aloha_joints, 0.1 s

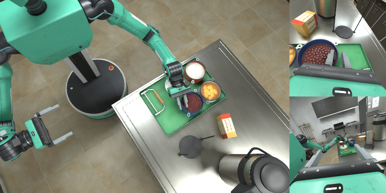R joints 40 35 -14 117 -64 68 -30, 504 -114 343, -1 100 -7, 100 1 -8, 110. L joints 13 35 2 111 -142 65 3, 656 400 77, 81 -13 -57, -16 -99 0, 26. Torso joints 675. Base. Camera 770 101 1085, -25 14 -96, 49 87 0
[0.226, 0.618, 0.034, 1.933, -2.482, 1.137, 0.049, 0.23, 0.690, 0.607, -0.245, 2.035, -1.117, 1.188, -0.516, 1.00, 0.675, 0.000, 0.000, 0.000]

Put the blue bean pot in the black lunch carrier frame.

[0.217, 0.616, 0.033, 1.931, -2.485, 1.127, 0.046, 0.23, 0.690, 0.607, -0.245, 2.035, -1.117, 1.188, -0.516, 1.00, 0.675, 0.000, 0.000, 0.001]
